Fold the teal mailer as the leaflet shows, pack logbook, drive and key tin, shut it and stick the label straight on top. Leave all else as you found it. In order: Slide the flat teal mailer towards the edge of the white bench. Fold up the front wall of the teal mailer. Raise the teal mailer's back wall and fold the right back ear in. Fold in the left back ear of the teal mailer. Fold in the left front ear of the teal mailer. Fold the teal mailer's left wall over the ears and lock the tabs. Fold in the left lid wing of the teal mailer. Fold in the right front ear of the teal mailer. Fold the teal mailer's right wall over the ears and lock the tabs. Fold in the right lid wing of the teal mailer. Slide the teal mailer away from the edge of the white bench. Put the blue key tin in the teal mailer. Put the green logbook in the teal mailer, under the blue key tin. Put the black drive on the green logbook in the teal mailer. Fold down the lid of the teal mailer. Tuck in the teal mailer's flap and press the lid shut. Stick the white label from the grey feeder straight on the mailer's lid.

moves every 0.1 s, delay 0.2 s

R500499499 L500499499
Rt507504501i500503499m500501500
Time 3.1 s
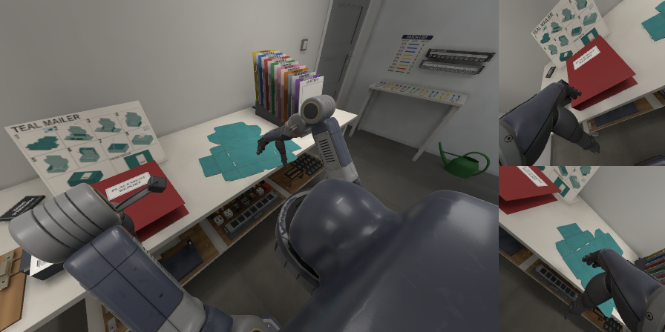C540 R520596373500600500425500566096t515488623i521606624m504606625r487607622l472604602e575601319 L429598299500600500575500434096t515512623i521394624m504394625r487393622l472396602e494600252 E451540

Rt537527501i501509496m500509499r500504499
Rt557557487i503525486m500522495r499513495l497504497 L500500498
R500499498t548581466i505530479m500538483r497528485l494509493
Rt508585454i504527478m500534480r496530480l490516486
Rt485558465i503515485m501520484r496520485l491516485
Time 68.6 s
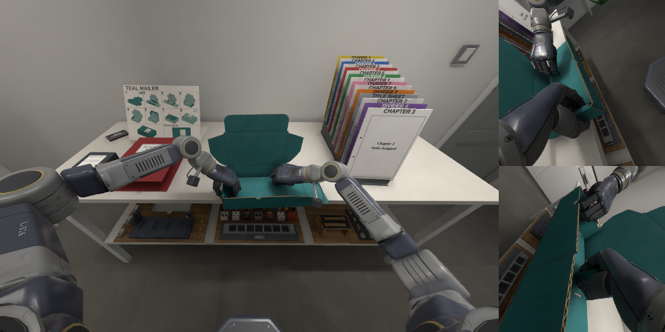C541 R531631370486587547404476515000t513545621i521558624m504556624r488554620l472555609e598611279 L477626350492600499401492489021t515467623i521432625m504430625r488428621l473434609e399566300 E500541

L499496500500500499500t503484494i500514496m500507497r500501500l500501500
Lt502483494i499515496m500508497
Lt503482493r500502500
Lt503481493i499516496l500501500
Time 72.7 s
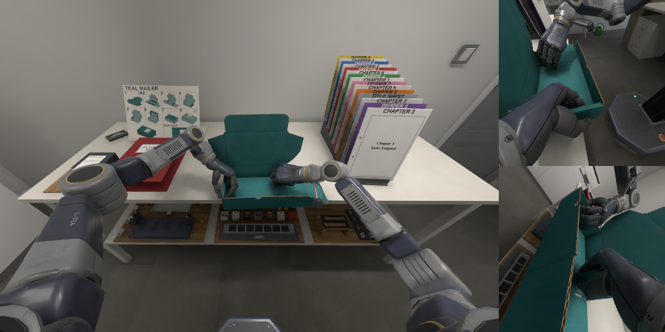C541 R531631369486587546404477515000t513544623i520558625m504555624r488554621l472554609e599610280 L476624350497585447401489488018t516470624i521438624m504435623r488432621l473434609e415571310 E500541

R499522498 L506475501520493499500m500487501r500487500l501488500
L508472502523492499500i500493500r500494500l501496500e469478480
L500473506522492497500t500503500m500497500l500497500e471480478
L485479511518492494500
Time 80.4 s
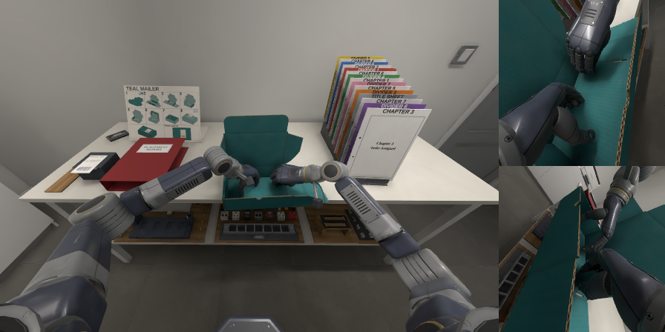C541 R531631370486588546404478515001t511543622i519559624m504558625r488556621l471557609e598610281 L499631363500600500432500427060t515491624i521416625m504417625r488415621l472413609e414590306 E500541

R499486500t504478502i502517501m500512500r500509500l500513500 Lm500496501
R499468500t505466502i502527500m500518501r500514500l500517501e508483509 Lt499500500i500499500m500497501
R500454500t504466499i501520500m500515501r500518501l501519500e510475513 Lt500495499i500503500m500499500
R500452500t501485500i500507500m500513500l500514499e508475513 Lt500489499i499506500m500501500
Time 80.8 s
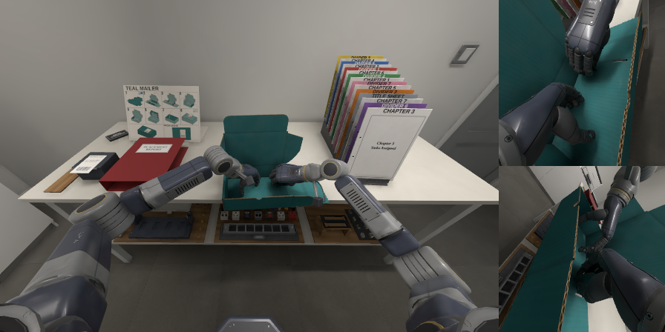C541 R530627369487589544403479515028t514527624i521572625m504567625r488565621l471568610e600606283 L499630363500600500432500427061t515492625i521415625m504418625r488415621l472413609e414590305 E500541

R499469500t499499500r500511500l501509499 Lt501485499i499508500m500502500
Rt500506501 Lt500488500i499507500m500501500
Rt499504500 Lt500491500i500505500m500500501
R500501501t499502500 Lt500493500i500504500m500499500
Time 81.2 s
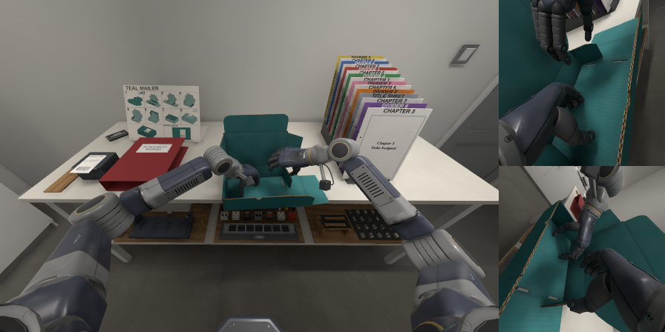C541 R530611369488589545403479515063t516507624i521585625m504583625r488583622l472586609e602599287 L499631363501600500431500427060t515492624i521415625m504418625r488415621l472413609e414590305 E500541

Lt500495500i500503500
Lt500496500i500502500
R500502501
Lt500497501m500498501
hold
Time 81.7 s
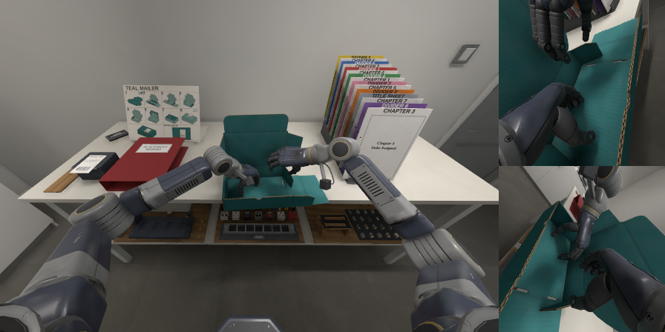C541 R530611369487589545403479515060t515509624i521584625m504584625r488585622l472587609e602599286 L499631363501600500431500427061t515493624i521415625m504418624r488415621l472413609e414590305 E500541

R500501500 Li500501501
Lt500498500i500501500
hold
Lt500497500
L496514499500501501500
L495514499500503501500
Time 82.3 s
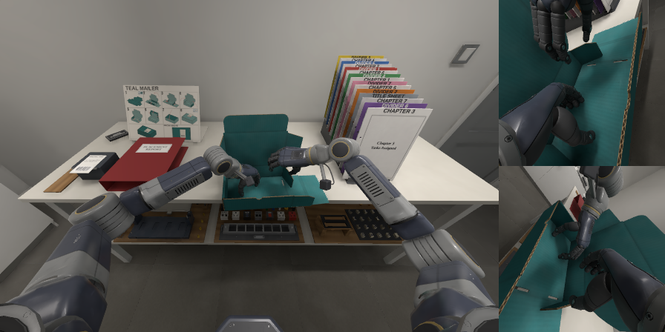C541 R531611369487589545403479515060t515509624i521584625m504584625r488585622l472587609e602599286 L499631363501600500431500427061t515493624i521416625m504418625r488415621l472413609e414590305 E500541

hold
L494514499500502500500t498498501
L494514499500503500500
L493515499500503501500
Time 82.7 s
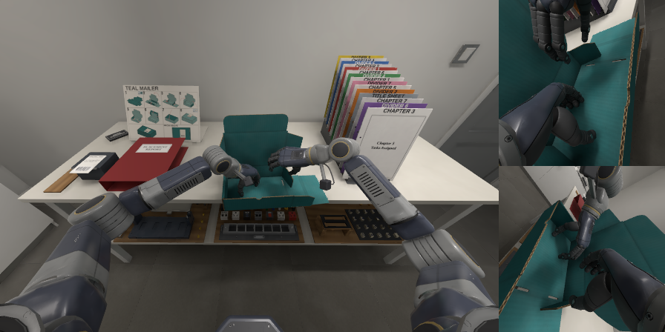C541 R530611369487589545403479515060t515509624i521584625m504584625r488585622l472587609e602599286 L498631363501600500429501430060t518492624i521415625m504418625r488415621l472413609e413590305 E500541

L493515499500503501500
Lt496500500
hold
L495515500500500500500
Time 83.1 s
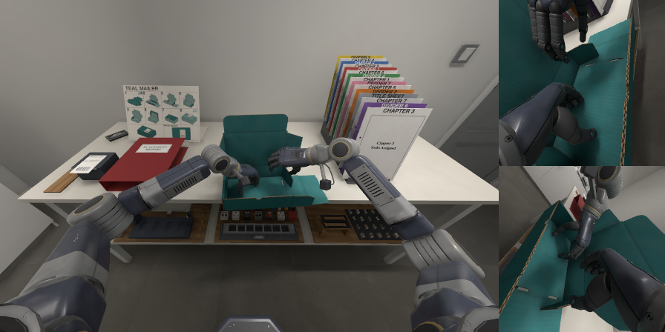C541 R530611369487589545403479515060t515509624i521584625m504584625r488585622l472587609e602599286 L498631363500600500426500432059t520490624i521415625m504417625r488415621l472413609e413590305 E500541

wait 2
R520497496493500504500
R542493491485499508500
R551491489482499510500e512492491
R549492489482499510500e511490493
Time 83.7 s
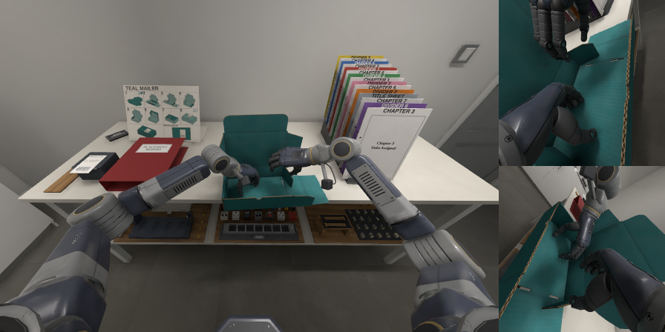C541 R537610367484591538404476516060t515509624i521584625m504584625r488585622l472587609e604599284 L498631363501600500427500432059t520491624i521416625m504417625r488415621l472413609e413590305 E500541

R547493492483499509500e508489497
R541497498485500508500e505487503
R524506517491503504500
R506517534496506499500
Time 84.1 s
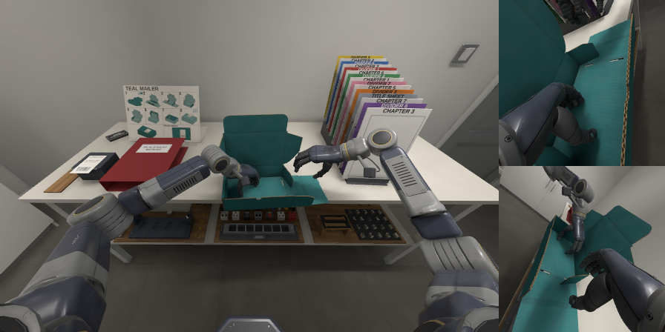C541 R557607362469594514408467522060t515509624i521584625m504584625r488585622l472587609e607594283 L498631363500600500427500432059t520491624i521416625m504417625r488415621l472413609e413590305 E500541

R494527533499506497500
R489533522500504498500
R484532505
R479526491e499518489
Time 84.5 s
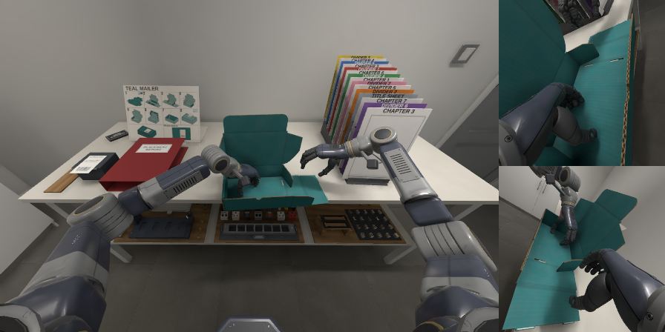C541 R560616373469595510411468531060t515509624i521584625m504584625r488585622l472587609e602594290 L498631363501600500427500432059t520491624i521416625m504417625r488415621l472413609e413590305 E500541

R474514484501504500500
R470505483501508501500
R473503485502516504500
R478503489503522506500
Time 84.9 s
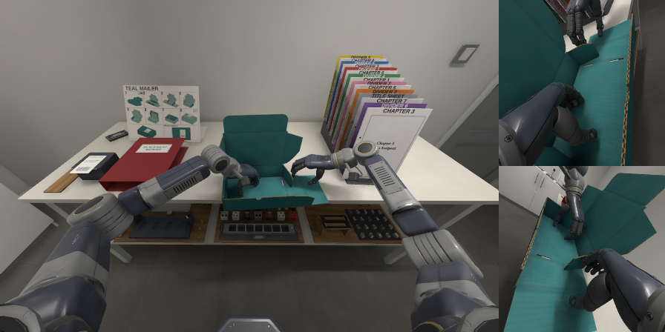C541 R551625369470595512412467535060t515509624i521584625m504584625r488585622l472587609e602603283 L498631363500600500427500432059t520491624i521416625m504417625r488415621l472413609e413590305 E500541

R479502492503525505500
R476501495502525502500e498517477
R470501497501525501500
R465501499500523501500e490509500
